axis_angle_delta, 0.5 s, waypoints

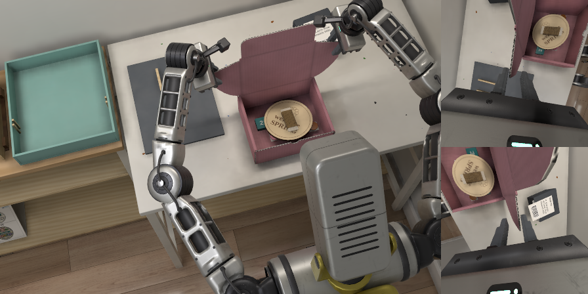R 609 -204 236, 26 13 -96, 97 -3 26, 28. L 623 121 227, 22 -39 -90, -97 4 -26, 27. Base. Camera -169 256 1446, 43 -7 -90, -28 -96 -6

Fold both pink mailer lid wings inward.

right position: -3.0 0.2 -1.0; rotation: -0.86 -0.47 0.21 0.2; gripper: 1.5
left position: -2.8 0.1 -1.0; rotation: 0.72 -0.64 0.27 0.1; gripper: 1.5
base: 0.0 0.0 0.0
